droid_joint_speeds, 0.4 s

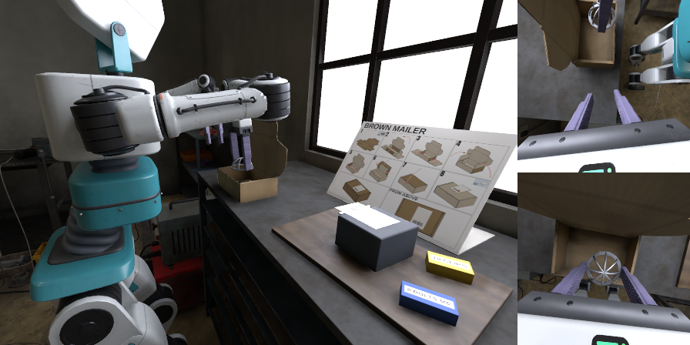R joints 98 9 -84 94 92 -97 84, 427 20 113, 11 -1 -99, 1 -100 1, 81. L joints 96 67 -75 106 112 -97 -35, 413 266 161, 0 -31 -95, -98 -18 6, 50. Torso joints 342. Base. Camera 68 -731 324, 48 83 -28, 87 -49 1

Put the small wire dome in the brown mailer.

[-0.01, -0.46, -0.07, -0.46, -0.05, 0.07, 0.00, 0.40, 0.00, -0.01, 0.00, 0.00, 0.00, 0.00, 0.01, 0.61, 0.000, 0.000, 0.000, 0.000]
